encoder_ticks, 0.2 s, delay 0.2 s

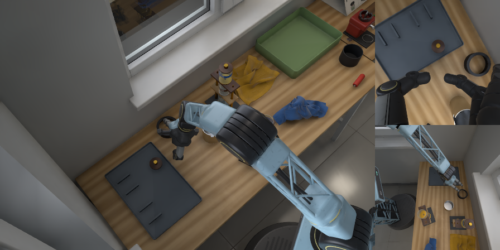R joints -2 41 -26 108 58 36 -7, 734 -158 158, 26 15 -95, 52 -86 0, 28, tips 0 -27 158, 30 124 157, 0 24 160, -30 124 157. Torso joints 531. Camera 340 422 1564, 24 -43 -87, -91 -41 -5
2028,2513,1749,3277,2707,2455,1970,28,0,-27,158,30,124,157,0,24,160,-30,124,157,531

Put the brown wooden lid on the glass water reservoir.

2010,2578,1765,3203,2722,2455,2006,28,0,-27,158,30,124,157,0,25,161,-30,124,157,531
